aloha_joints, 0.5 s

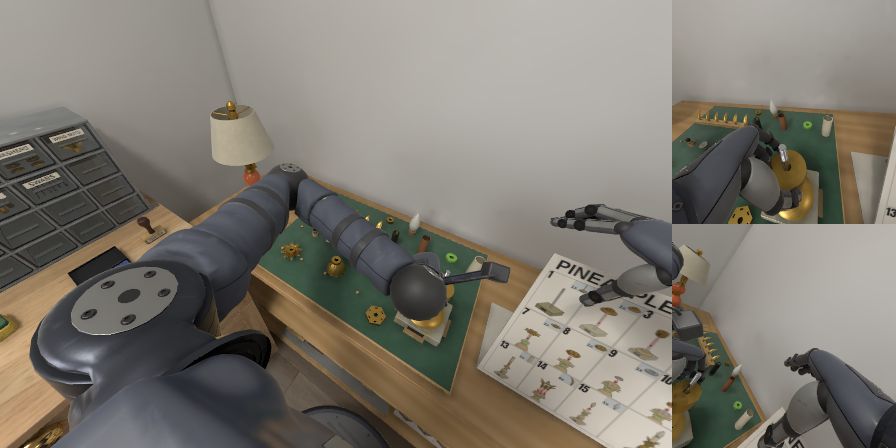R joints 72 60 -60 129 62 -46 31, 503 -93 326, 36 35 -87, 61 61 50, 96, tips 15 -12 123, 21 106 124, 4 106 125, -13 107 122, -28 104 102. L joints 75 30 -94 132 29 -102 144, 456 46 156, 29 -38 -88, -80 -60 0, 34, tips 15 -14 124, 15 -82 126, 6 -45 63, -10 -43 56, -22 -41 51. Torso joints 659. Base. Camera 113 51 613, 55 44 -71, 63 -78 0
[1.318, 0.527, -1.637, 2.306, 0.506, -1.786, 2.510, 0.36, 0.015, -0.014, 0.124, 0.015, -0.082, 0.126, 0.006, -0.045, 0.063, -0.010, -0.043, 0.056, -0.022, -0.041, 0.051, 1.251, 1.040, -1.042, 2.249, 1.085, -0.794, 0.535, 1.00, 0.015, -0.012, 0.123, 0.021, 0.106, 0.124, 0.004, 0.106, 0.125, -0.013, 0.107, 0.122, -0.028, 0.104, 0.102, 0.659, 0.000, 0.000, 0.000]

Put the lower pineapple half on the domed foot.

[1.233, 0.527, -1.736, 2.244, 0.364, -1.711, 2.544, 0.20, 0.017, -0.031, 0.122, 0.017, -0.064, 0.123, 0.006, -0.045, 0.063, -0.010, -0.043, 0.056, -0.021, -0.040, 0.052, 1.253, 1.041, -1.041, 2.249, 1.088, -0.795, 0.535, 1.00, 0.015, -0.012, 0.123, 0.021, 0.106, 0.124, 0.004, 0.106, 0.125, -0.013, 0.107, 0.122, -0.028, 0.104, 0.102, 0.658, 0.000, 0.000, -0.001]
